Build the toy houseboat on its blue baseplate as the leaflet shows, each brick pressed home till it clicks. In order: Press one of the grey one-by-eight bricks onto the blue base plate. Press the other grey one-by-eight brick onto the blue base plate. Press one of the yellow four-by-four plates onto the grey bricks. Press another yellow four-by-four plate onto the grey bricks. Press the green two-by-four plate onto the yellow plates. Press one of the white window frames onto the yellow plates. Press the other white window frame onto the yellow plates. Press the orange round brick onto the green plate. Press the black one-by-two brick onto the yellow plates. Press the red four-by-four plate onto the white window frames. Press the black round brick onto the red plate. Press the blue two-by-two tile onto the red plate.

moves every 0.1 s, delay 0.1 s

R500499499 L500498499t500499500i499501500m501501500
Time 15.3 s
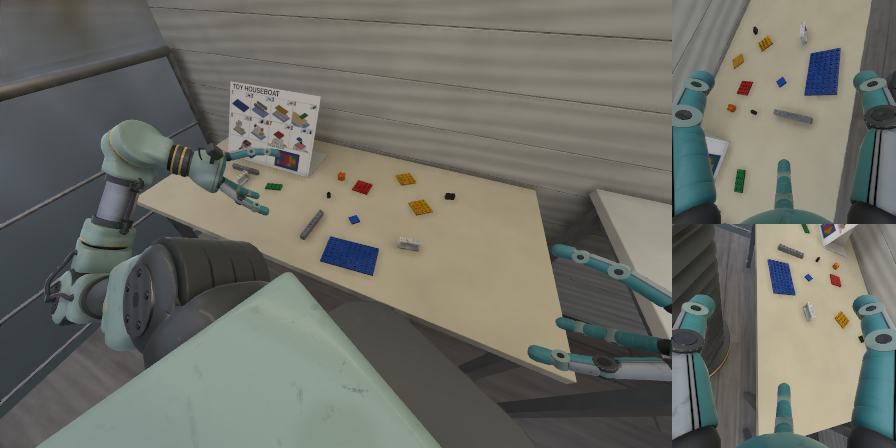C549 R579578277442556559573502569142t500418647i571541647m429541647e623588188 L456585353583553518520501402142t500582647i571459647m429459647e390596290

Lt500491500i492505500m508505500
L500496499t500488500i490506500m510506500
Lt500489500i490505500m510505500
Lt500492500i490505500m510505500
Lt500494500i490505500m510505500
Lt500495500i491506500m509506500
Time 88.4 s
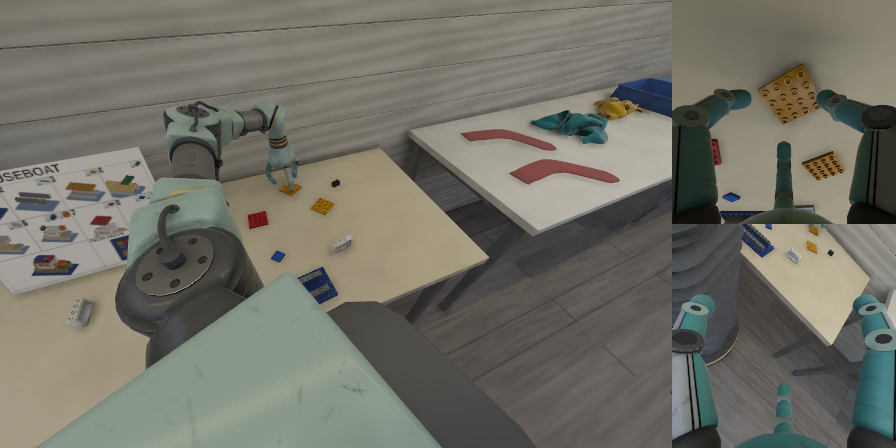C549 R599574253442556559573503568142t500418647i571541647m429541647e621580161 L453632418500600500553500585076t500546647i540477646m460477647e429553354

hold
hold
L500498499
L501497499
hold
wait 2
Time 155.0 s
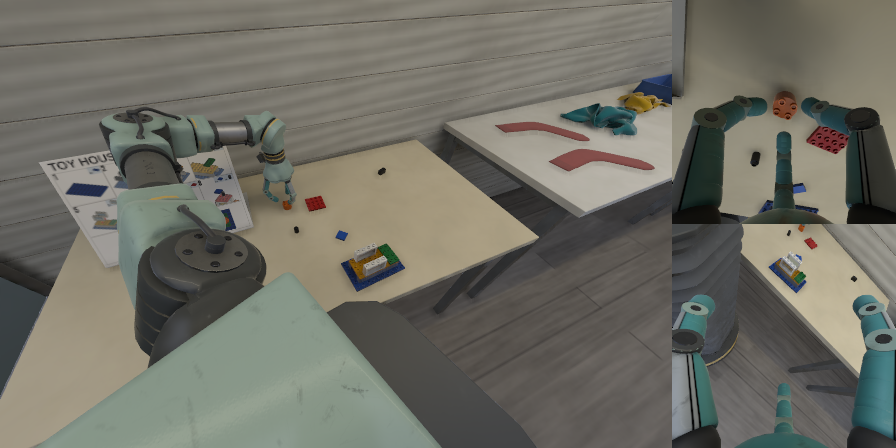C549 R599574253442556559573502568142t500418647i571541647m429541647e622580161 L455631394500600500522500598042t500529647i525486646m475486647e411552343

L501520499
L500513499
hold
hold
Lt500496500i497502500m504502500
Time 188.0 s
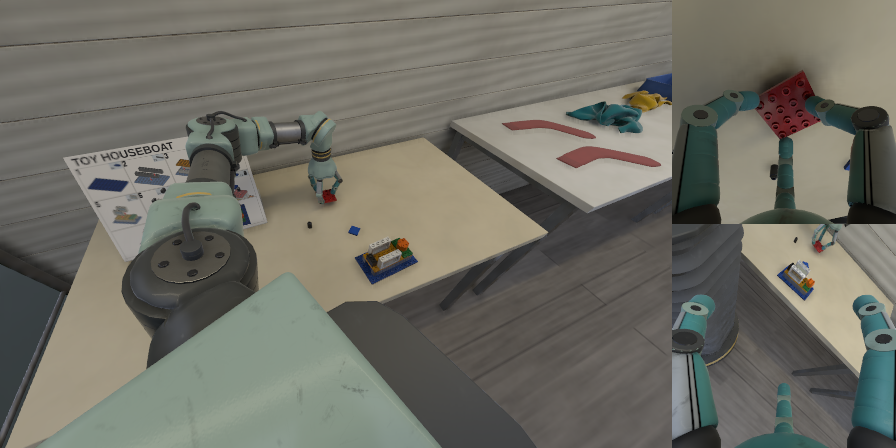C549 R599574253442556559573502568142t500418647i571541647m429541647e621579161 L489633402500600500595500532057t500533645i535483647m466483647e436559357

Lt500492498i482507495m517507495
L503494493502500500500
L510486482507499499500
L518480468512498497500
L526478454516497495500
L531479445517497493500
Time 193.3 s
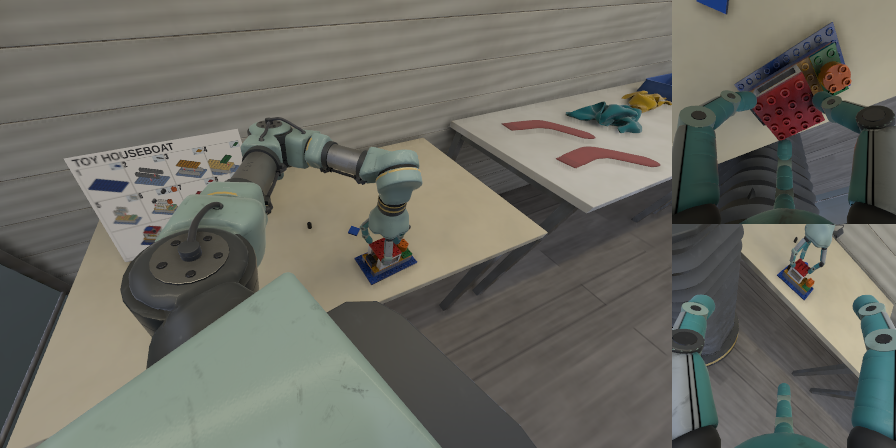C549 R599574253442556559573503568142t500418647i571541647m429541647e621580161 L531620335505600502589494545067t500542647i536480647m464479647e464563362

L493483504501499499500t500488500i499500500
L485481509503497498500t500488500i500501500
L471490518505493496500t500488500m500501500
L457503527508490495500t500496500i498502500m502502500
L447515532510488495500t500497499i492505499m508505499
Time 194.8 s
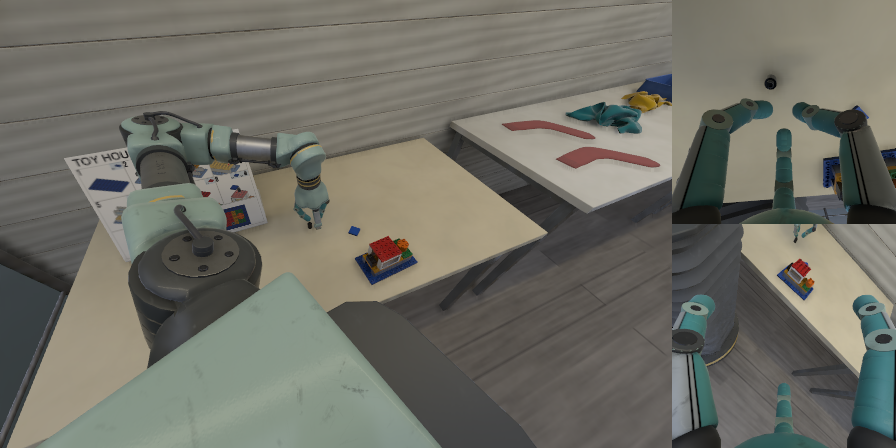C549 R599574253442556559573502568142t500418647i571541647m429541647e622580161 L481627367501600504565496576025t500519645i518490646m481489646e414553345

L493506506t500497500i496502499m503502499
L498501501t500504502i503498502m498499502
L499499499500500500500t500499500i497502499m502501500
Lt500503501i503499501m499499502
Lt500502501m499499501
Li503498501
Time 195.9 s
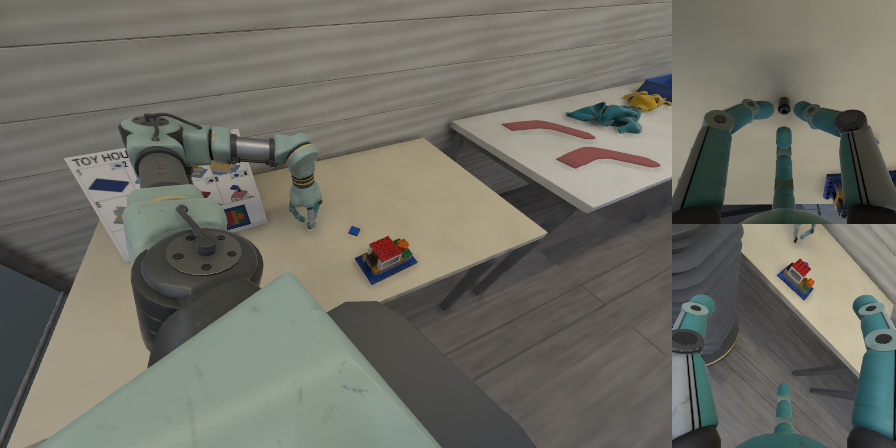C549 R599574253442556559573502568142t500418647i571541647m429541647e621580161 L478633370500600500562500578025t500521647i518489646m482490646e415554346

hold
hold
hold
L499499499t500495500i496502500m504502500
hold
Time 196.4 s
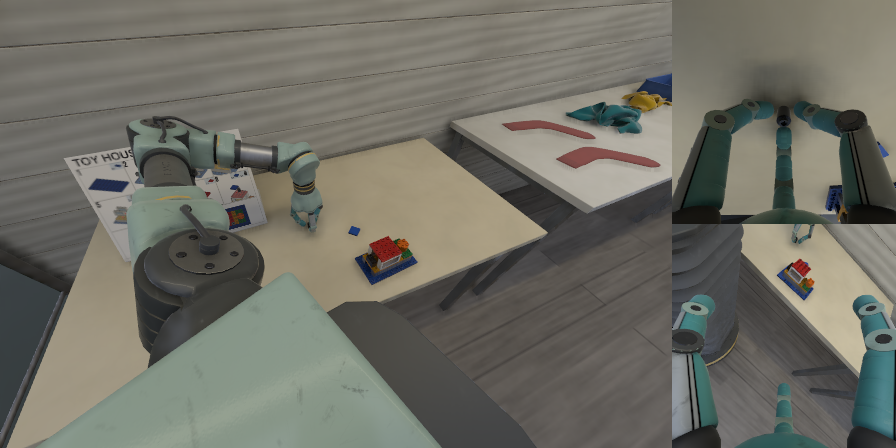C549 R599574253442556559573502568142t500418647i571541647m429541647e621580161 L478638370500600500562500578024t500520647i518490646m483490646e416556347

Lt500494500i496502500m504502500
Lt500495500i496503500m504503500
Lt500495500i496503500m504503500
Lt500494500i496503500m504503500
Lt500495497i494503497m506503497
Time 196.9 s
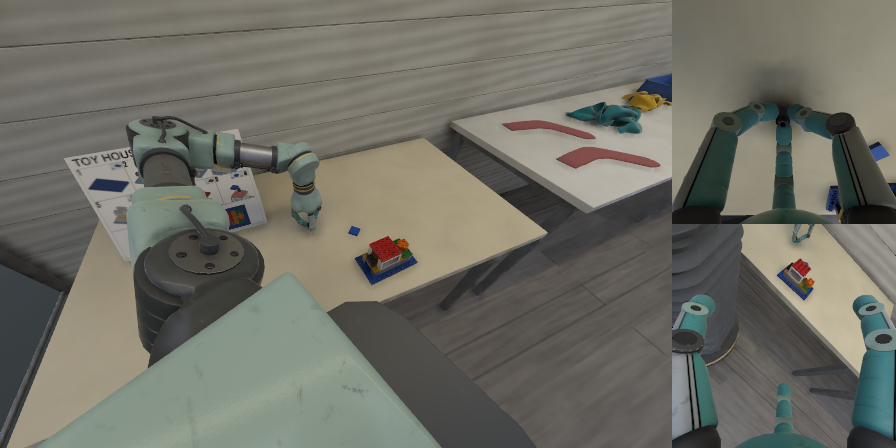C549 R599574253442556559573502568142t500418647i571541647m429541647e621580161 L478638370500600500562500578012t500513648i513492647m487493647e415556346

L500499499t500487492i484509489m516509489
Lt500480487i475514481m525515481
Lt500479487i474515480m526515480
hold
hold
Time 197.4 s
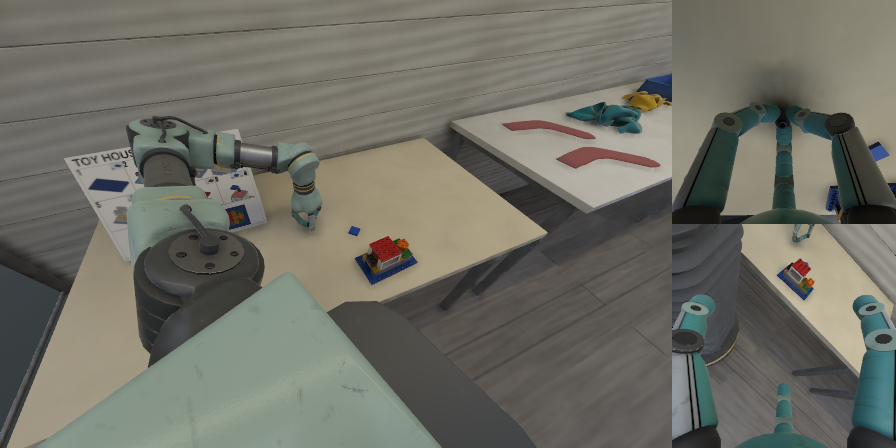C549 R599574253442556559573503568142t500418647i571541647m429541647e621580161 L478638370500600500562500578009t500511646i512493646m488493646e416556346

L500497499
L500494499
L500489499
L499484499
L499484499
hold
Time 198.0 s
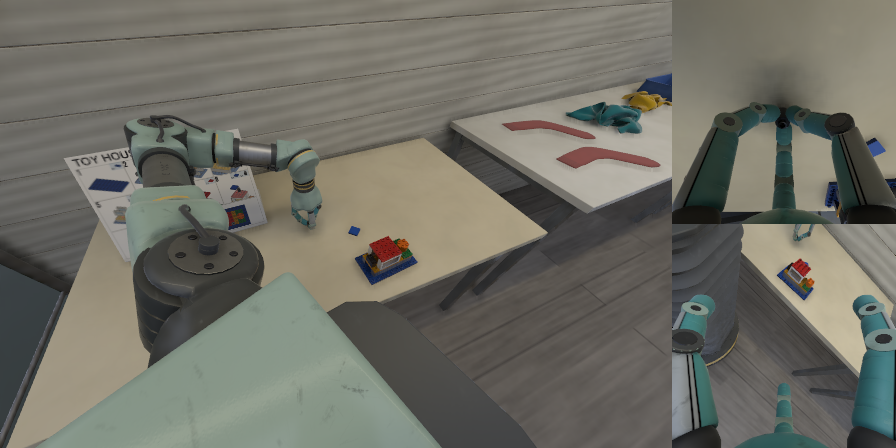C549 R599574253442556559573503568142t500418647i571541647m429541647e621580161 L478635370500600500562500578009t500511646i512493646m488493646e415555346

hold
L500498499
hold
hold
L512495494503502500500
L525491489506504499500
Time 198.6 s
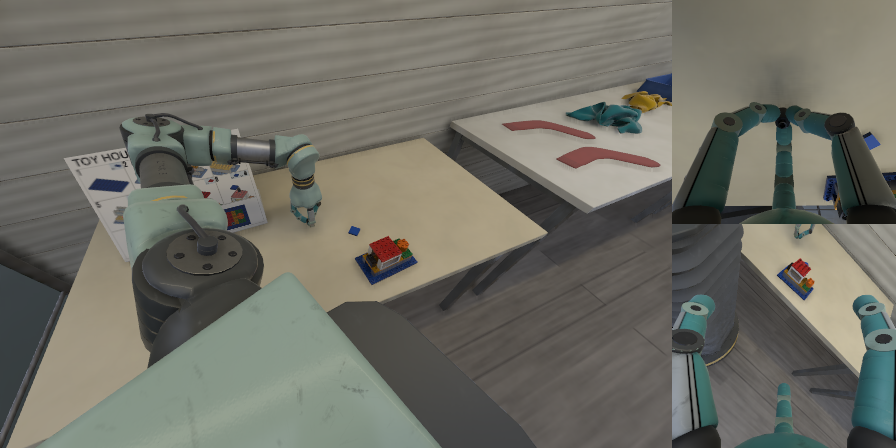C549 R599574253442556559573503568142t500418647i571541647m429541647e621580161 L478633370500600500562500578009t500511646i512493646m488493646e414554346

L541485481510507498500
L549481476512509497500
L552477472512510496500
L551474469512510495500e535505519
L550473467510510494500e538503519
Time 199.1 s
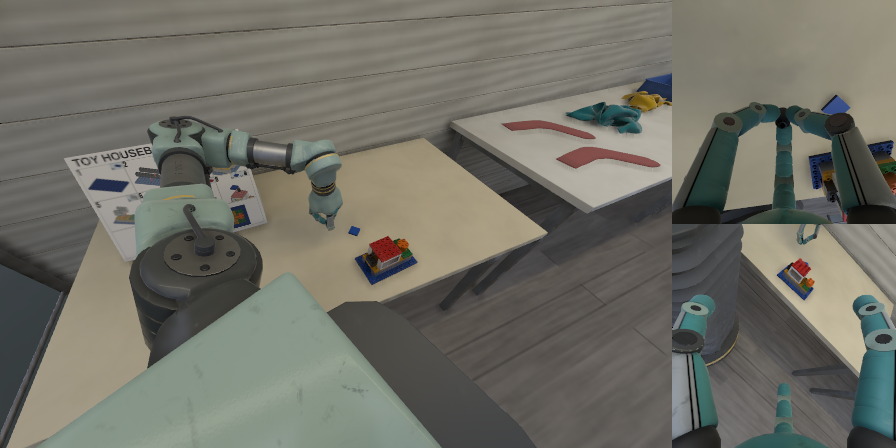C549 R599574253442556559573503568142t500418647i571541647m429541647e621580161 L496626362504599514571487570009t500511646i512493646m488493646e422557351

L549474466508511495500
L550475467501511498500
L551478467495511501500
L553481467490510504500
L554486466489510506500
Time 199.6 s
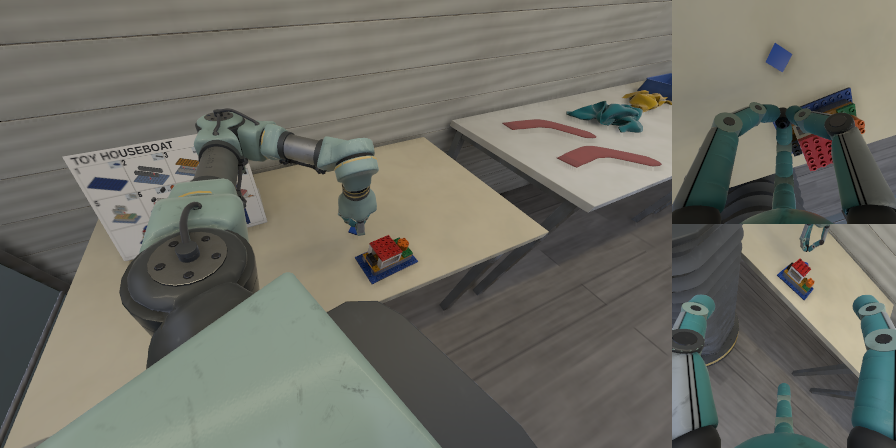C549 R599573253442556559573503568142t500418647i571541647m429541647e622579162 L520615347511598516581482556009t500511646i511493646m488493646e447557360

L554490466489511508500m527513481
L553495467491511508500
L543504472493509507500
L531511479495506505500
L516511488
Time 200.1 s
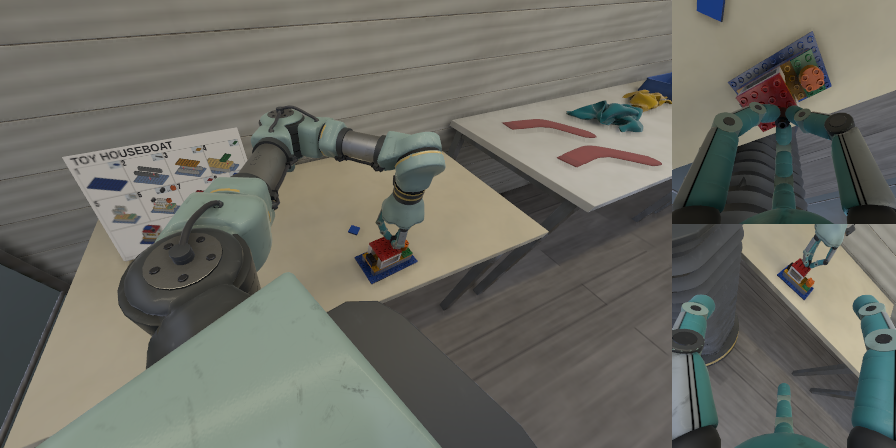C549 R599573253442556559573503568142t500418647i571541647m429541647e621579162 L539613335502600503588497546009t500511646i512493646m489493646e472557362

L506506495498502501500
hold
hold
L499499500500500499500
hold
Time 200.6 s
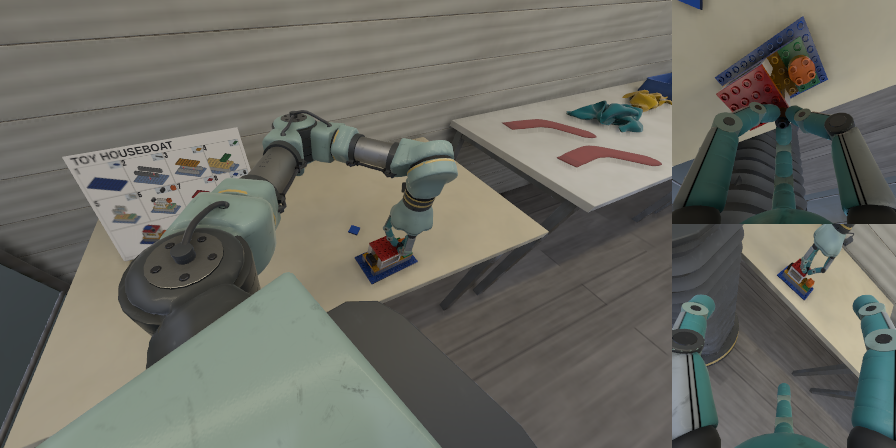C549 R599573253442556559573502568142t500418647i571541647m429541647e621579162 L542616333500600500590500544009t500511646i512493646m489493646e478559362

hold
L499500499
L499501499
L499502499
hold
L499501500
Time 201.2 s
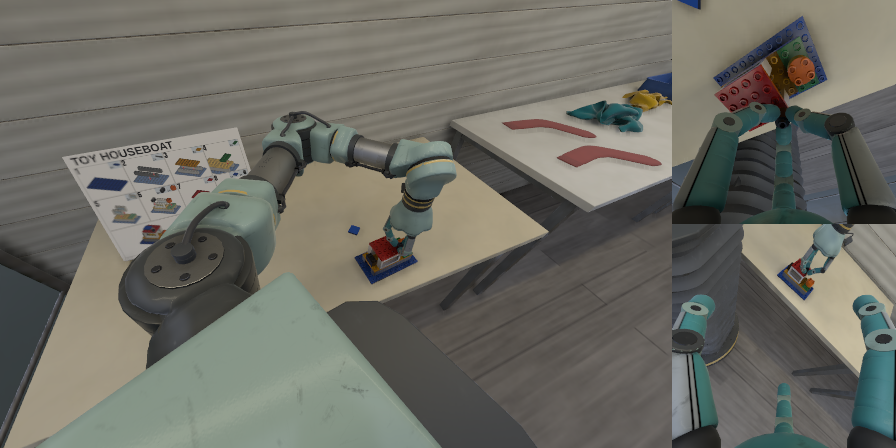C549 R599573253442556559573503568142t500418647i571541647m429541647e621579162 L542617333500600501590499545009t500511646i512493646m489493646e477560362

L499501500
L499502500
L499505500
L499509500
L498510500
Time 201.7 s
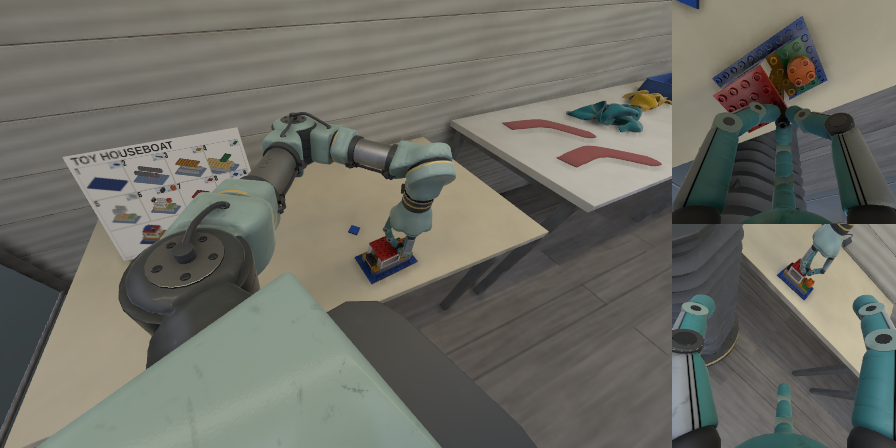C549 R599573253442556559573502568142t500418647i571541647m429541647e621579162 L542617333501600501590499545009t500511646i512493645m489493646e478560362

L498510500i475513482
Li475514482m525515481
hold
L498506500500500501500
hold
hold
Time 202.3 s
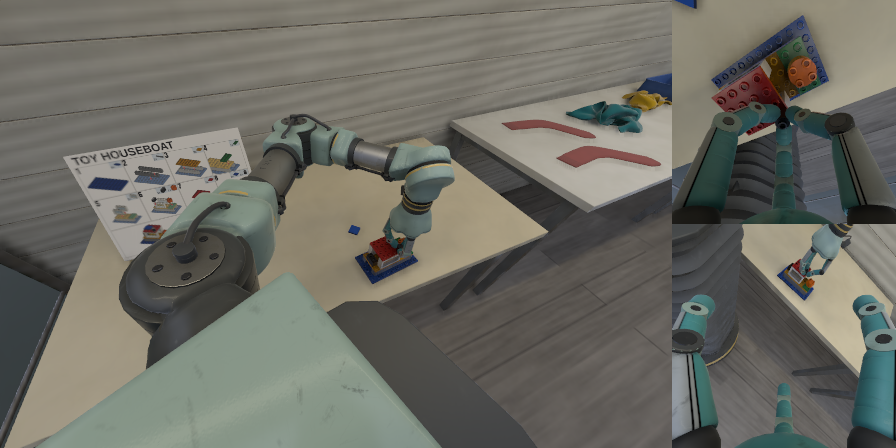C549 R599573254442556559573502568142t500418647i571541647m429541647e621579162 L542618333501600501590499545009t500511646i512494645m489493645e478561362

L498502500
L498498500t500485491i481511488m520511487
Lt500495498i493504497m507504497
Lt500501500i501500500m499500500
Lt500502500i501499500m499499500
Lt500503499i502499499m498499499
Lt500503499i503498499m497498499
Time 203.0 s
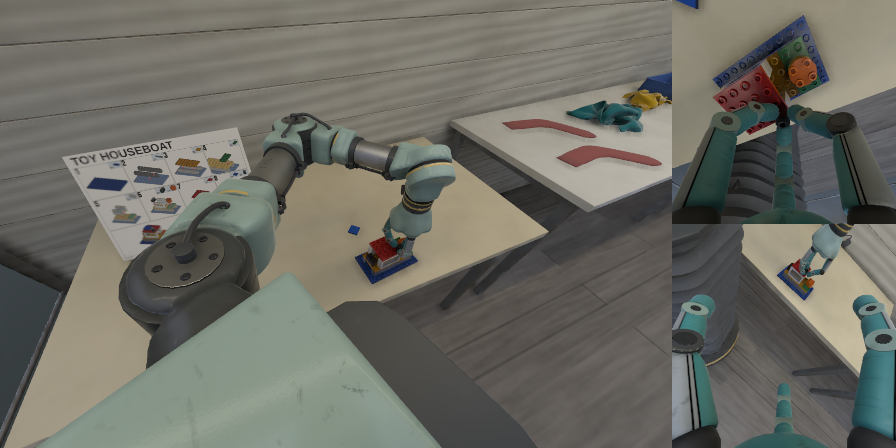C549 R599573253442556559573502569142t500418647i571541647m429541647e621579162 L542618333500600501590500545014t500514646i514492646m486492646e478561362

Lt500503500
Lt500503500i501499500m498499500
L499498499t500503501i501500501m499499501
L499494499i501500501
L499489500t500502501i501499501m499499501
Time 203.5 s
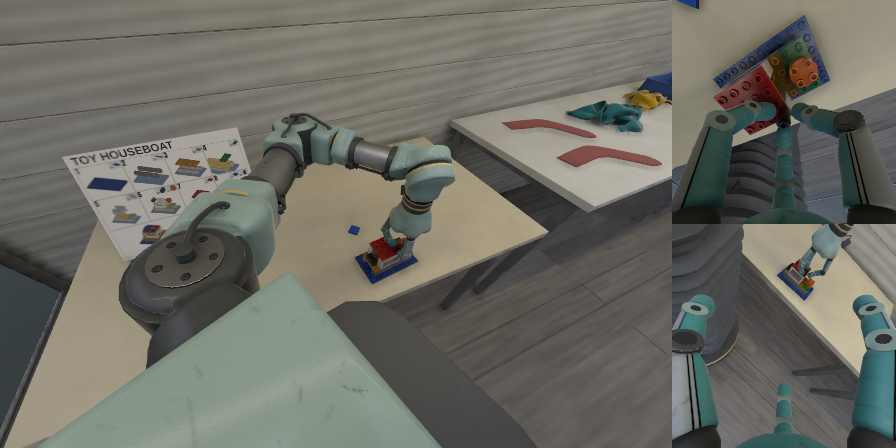C549 R599573253442556559573502568142t500418647i571541647m429541647e621579162 L542618333500600501589500545022t500518646i516491646m483490646e478560362

L499481500
L499475500
L499472499
L499475499
L499483499
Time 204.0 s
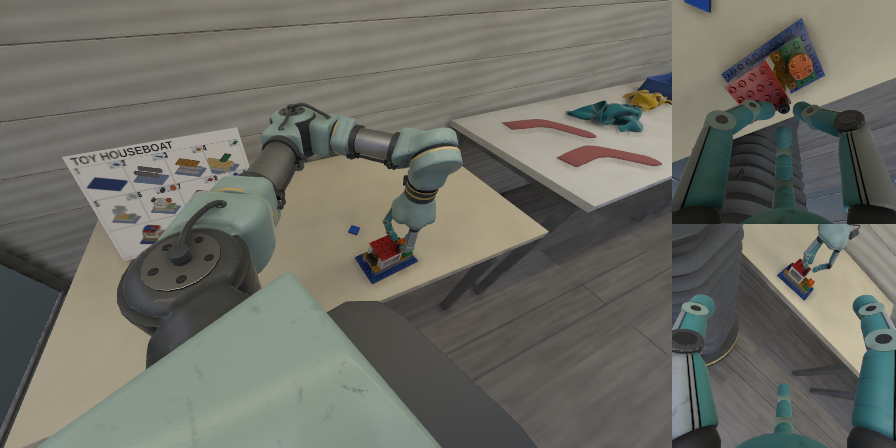C549 R599573253442556559573502568142t500418647i571541647m429541647e621579162 L542609333500600501590500545023t500519647i517490646m483490646e478555362

L499491500
hold
hold
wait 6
Lt500504501i503498501m497498501
Lt500518505i516491505m484491505
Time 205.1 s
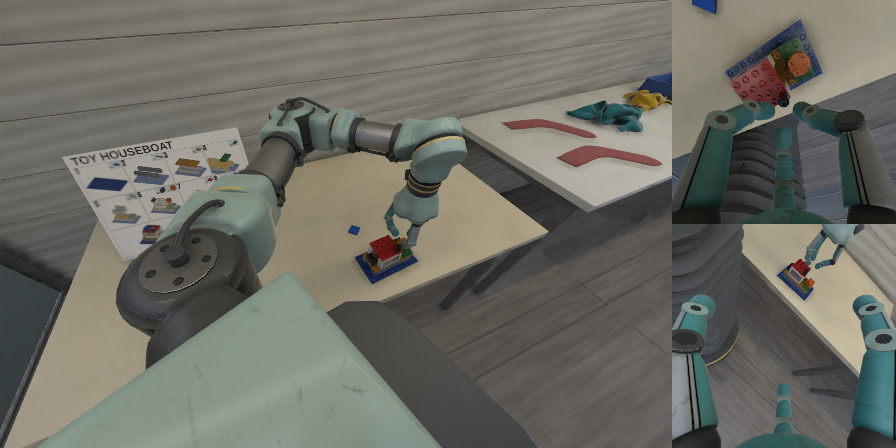C549 R599573253442556559573502568142t500418647i571541647m429541647e621579162 L542607333500600501590500545024t500520647i517490646m483490646e478554362

L499499500t500541505i534481505m466480505
Lt500550500i542476501m454474500
Lt500540496i539478496m461478496
Lt500523495i525486495
Lt500512496m490494496
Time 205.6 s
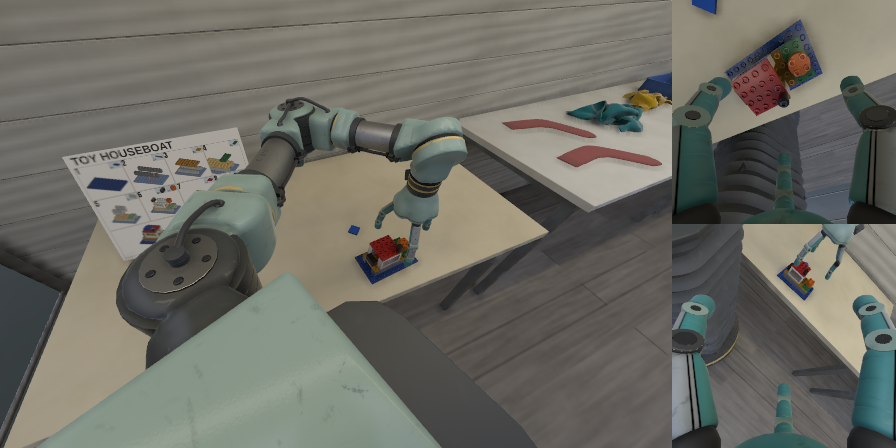C549 R599573253442556559573502568142t500418647i571541647m429541647e621579162 L542607333500600501590500545133t500575649i564463649m435462649e478554362

hold
hold
Lt500501500
L497502505500497499500t500487500i493504499m507504500
L494508516501493499500i490505499m511506500
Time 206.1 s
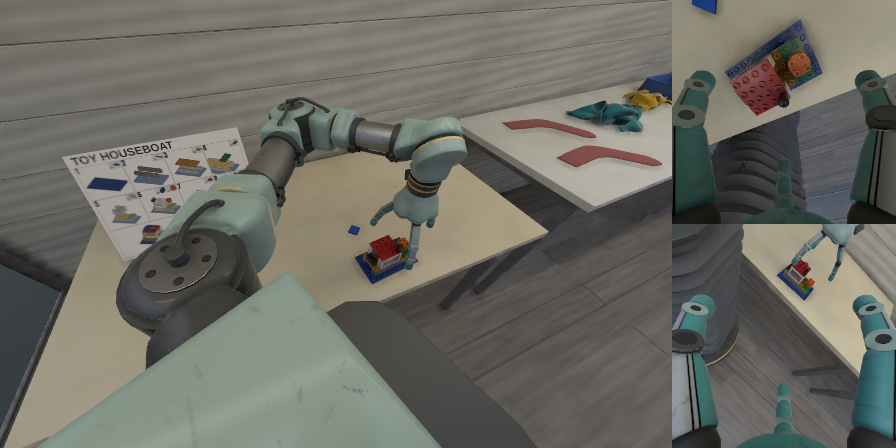C549 R599573253442556559573502568142t500418647i571541647m429541647e621579162 L542607333500600501589500545142t500583646i571460647m429459647e478554362

L489515529501487498500t500489500i491505499m510506500
L484521540502482497500t500493500i491505500m509505500
L476521545502479497500t500494500i490506500m510506500
L469517545503478497500t500495500i490506500m510506500
L462514542502477498500t500494500i490506500m510506500
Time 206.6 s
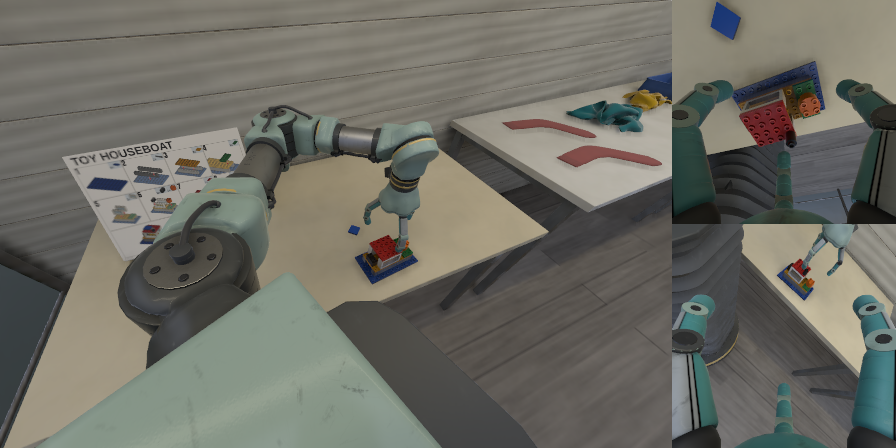C549 R599573253442556559573503568142t500418647i571541647m429541647e621579162 L536614347502600503578496563110t500565647i554469647m446469647e468558362

L458516536500477499500t500493500i490506500m510506500
L457523531498477500500t500492500i490506500m510506500
L459531527497478501500t500492500i490506498m510506498
L466534523497479502500t500492500i490506493m510506493
L476533516497483502500t500492500i490506490m510506489
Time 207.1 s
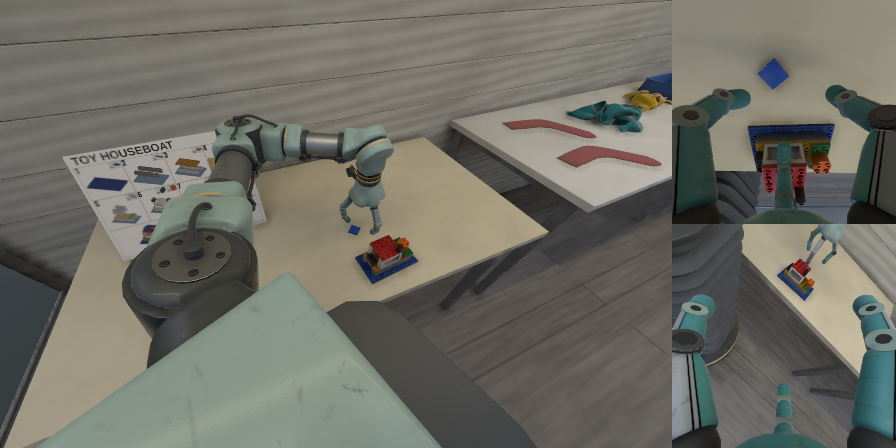C549 R599573253442556559573502568142t500418647i571541647m429541647e621579162 L518625362502600502550498587076t500553647i537479644m463479644e447562360

L486525509498488502500t500492499i489506488m511506488
L493514503499493501500t500488494i496502494m504502494
Lt500488490i496502496m504502496
Lt500488488
Lt500491496i497502498m503502498
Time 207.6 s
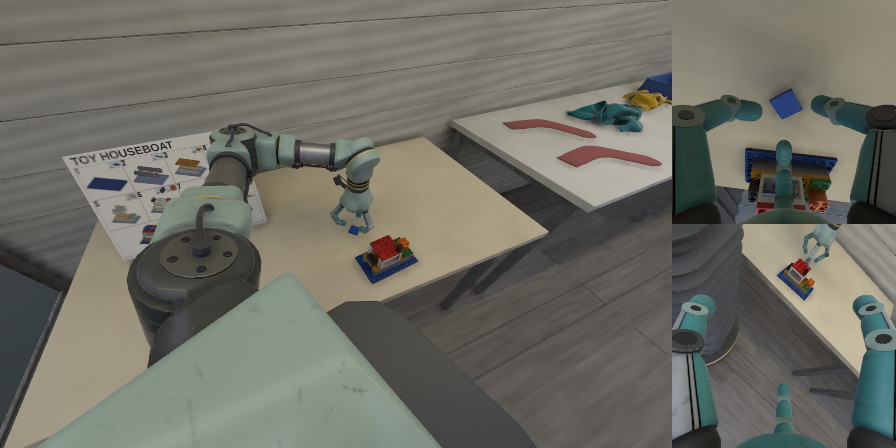C549 R599573253442556559573503568142t500418647i571541647m429541647e621579162 L514632365500600500540500592050t500537639i527484633m473484633e444565359

Lt500494501i490506495m510506495
Lt500502502i499500500m500500501
Lt500500496i502499501m498499501
Lt500500497i501499501m499499501
L501498499t500498497i503499501m498499501
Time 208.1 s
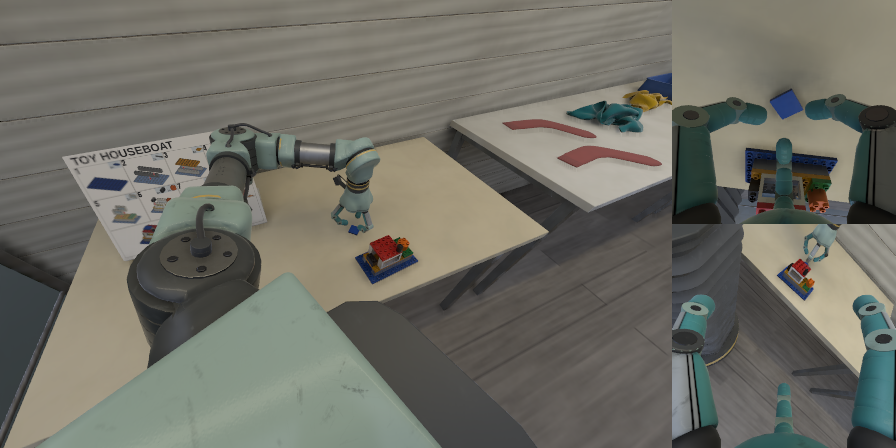C549 R599573253442556559573503568142t500418647i571541647m429541647e621579162 L514632365500600500540500592042t500531634i524486632m476486632e444565359

Lt500499498
hold
Li501499500m499499500
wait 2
L499510499
L499520499500501500500
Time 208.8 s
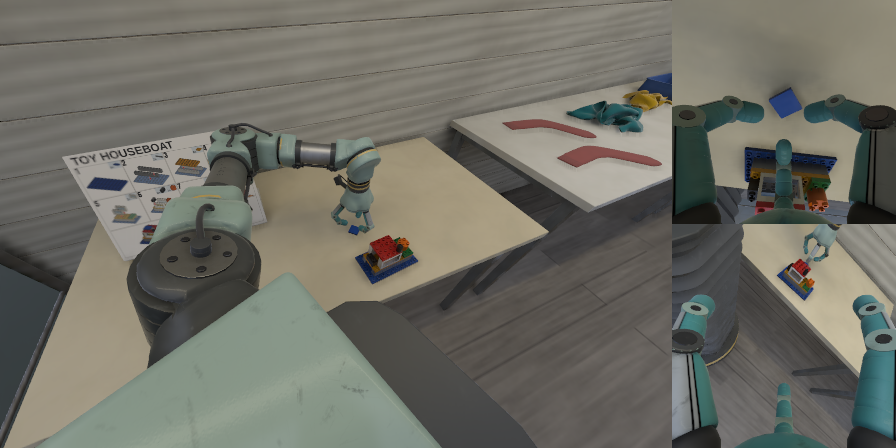C549 R599573253442556559573502568142t500418647i571541647m429541647e621579162 L515632365500600500540500592044t500530632i526485632m474485633e445565359

L499527499
L500525500
L500517500
hold
hold
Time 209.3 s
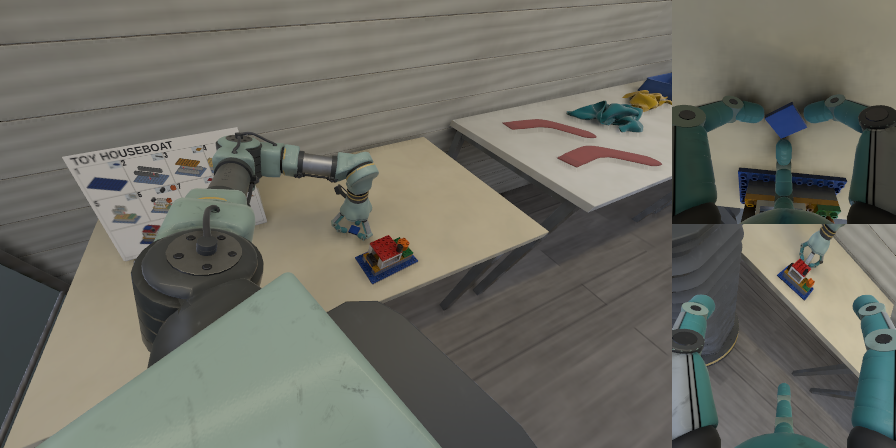C549 R599573253442556559573503568142t500418647i571541647m429541647e621579162 L515642365500600500541500591044t500530632i526485632m474485632e446569358

L499499499t500495500i496502500m504502500
Lt500494500m504503500
Li496502500m504503500
Lt500496500i496502500m504503500
Lt500501500i499501500m501501500
Lt500500499i497502498m503502498
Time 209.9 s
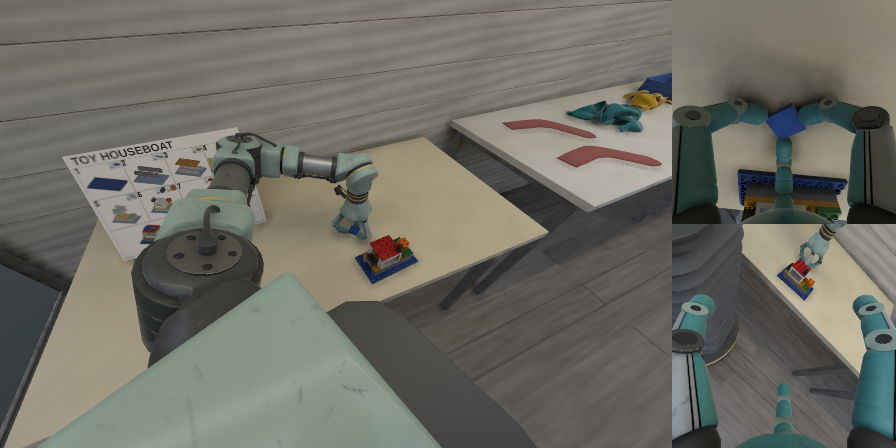C549 R599573253442556559573502568142t500418647i571541647m429541647e621579162 L515642365500600500541500591035t500525632i522487633m478488633e446569358

Lt500498498i495503497m505503497
Lm505502497
Lt500496499i494502498m506502498
L499496499
L499493499t500497499
L499487499i494503497m506503497
L500483500
L500486500
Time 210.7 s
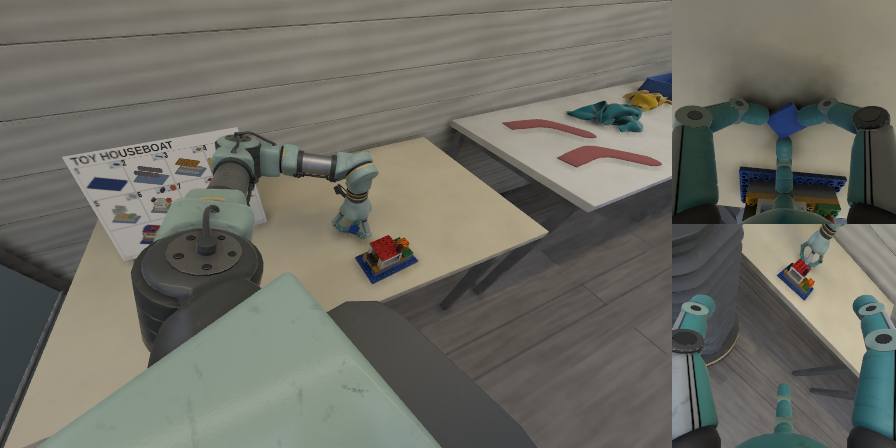C549 R599573253442556559573503568142t500418647i571541647m429541647e621579162 L514640365500600500541500591033t500524632i522488632m479488633e445569358

hold
hold
L500498499
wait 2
L500486496502505499500
L501474491504510498500
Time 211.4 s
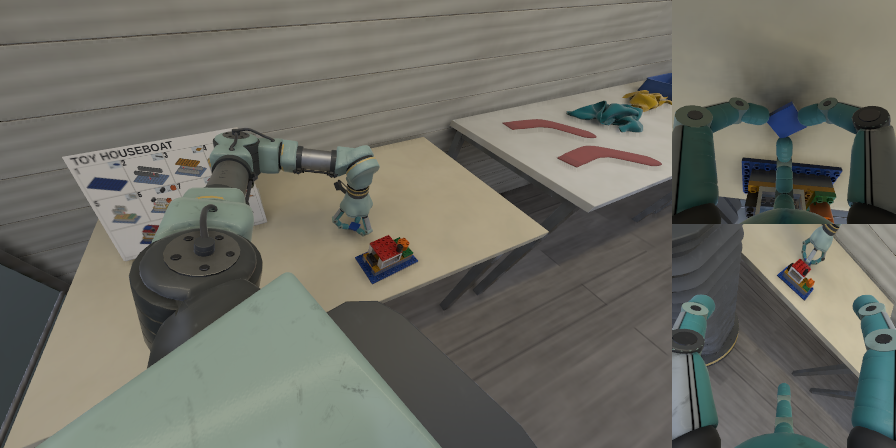C549 R599573253442556559573503568142t500418647i571541647m429541647e621579162 L515637365500600500541500591033t500524632i522488632m479488633e445567358

L503463482506516497500
L505460473508519497500
L507462466509521496500
L510467461509522496500
L514475458505522497500
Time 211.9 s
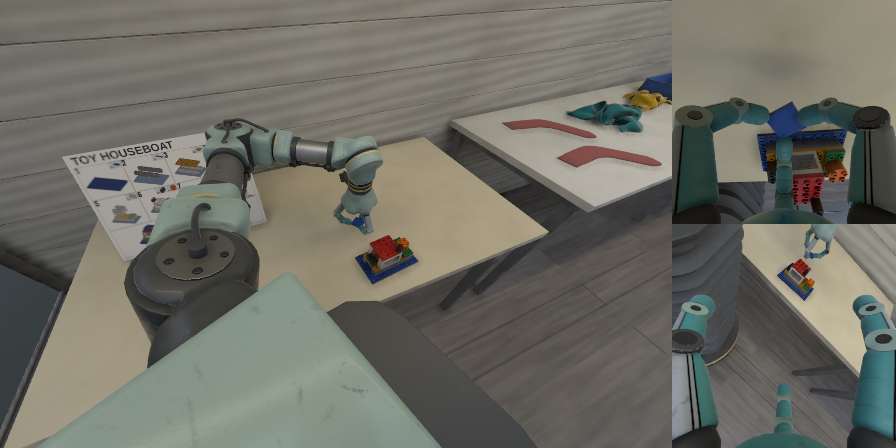C549 R599573253442556559573502569142t500418647i571541647m429541647e621579162 L517624357505600508559490580033t500524632i522488632m479488633e444562359

L519482456500523500500
L524489457496523502500
L527494459494522504500
L523504466493519504500
L516511475494515504500
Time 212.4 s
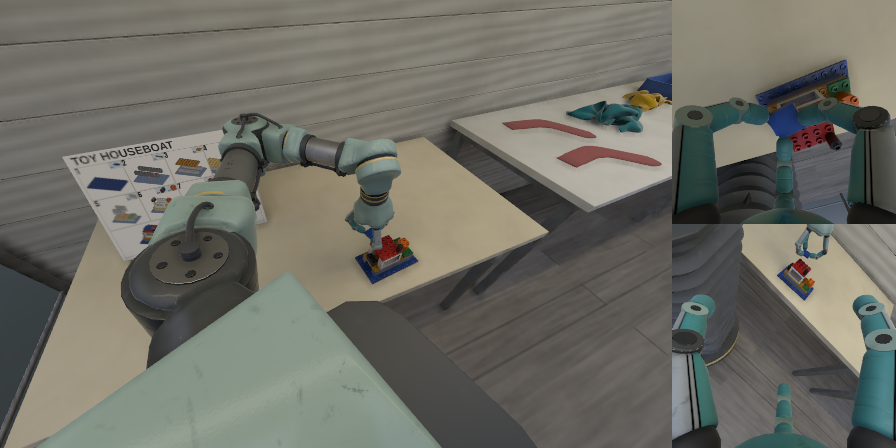C549 R599573253442556559573503568142t500418647i571541647m429541647e621579162 L525617340508599507582489556033t500524632i522488632m479488633e455561361

L507512485496509502500
hold
hold
hold
hold
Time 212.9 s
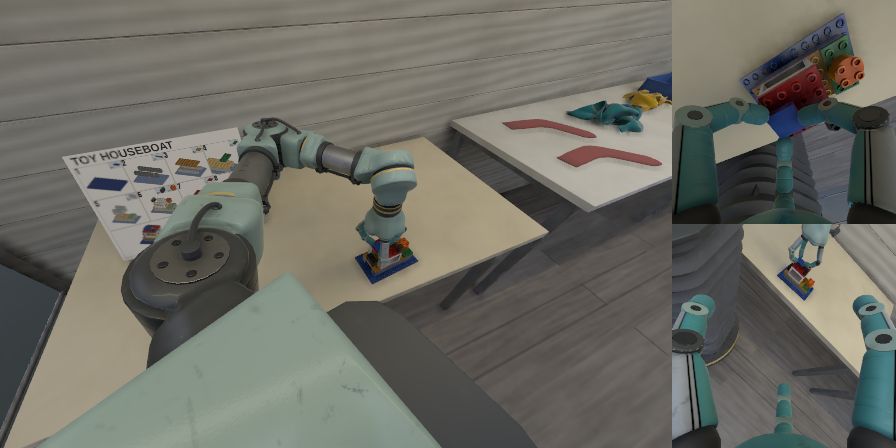C549 R599573253442556559573502568142t500418647i571541647m429541647e621579162 L529620333506600501589495545033t500524632i522488632m479488633e462563362

L500499500t500498499i494502497m507502496
hold
L500500500500501500500
hold
L500501500
L500501500
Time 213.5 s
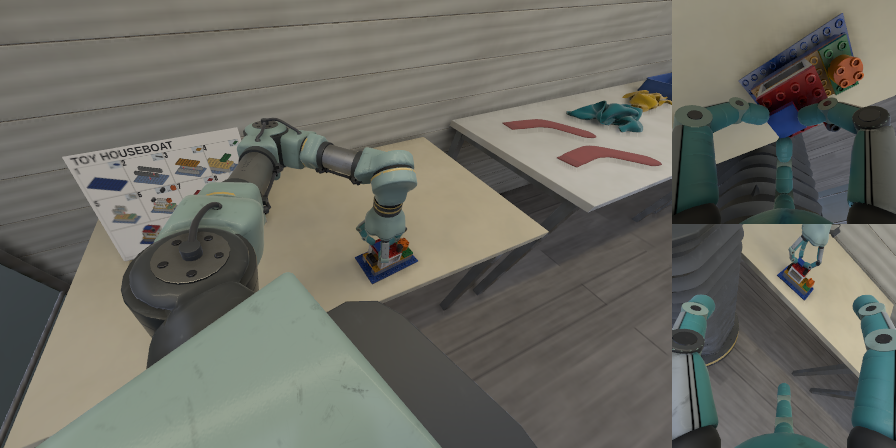C549 R599573253442556559573503568142t500418647i571541647m429541647e621579162 L529620333506600501589495545033t500524632i522488632m479488632e462563362

L500501500
L499501500
L499502500
L499502499
L499503499
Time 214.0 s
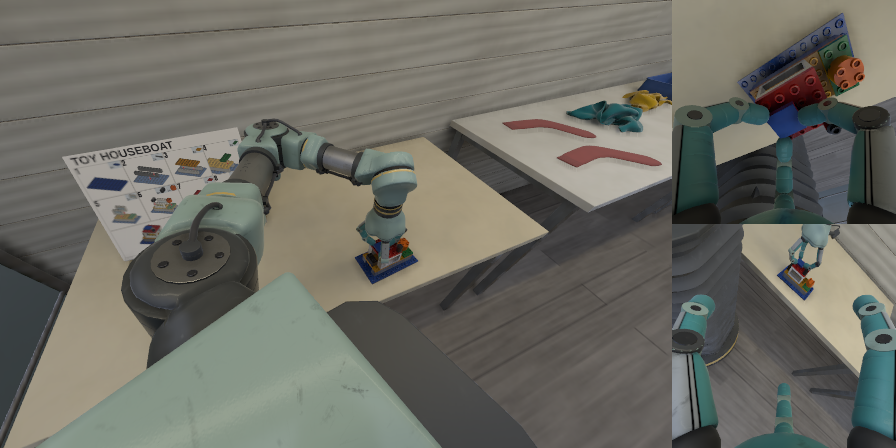C549 R599573253442556559573502568142t500418647i571541647m429541647e621579162 L530621333506600501589495544033t500524632i522488632m479488632e462564362

L499505499
hold
L499505500
hold
hold
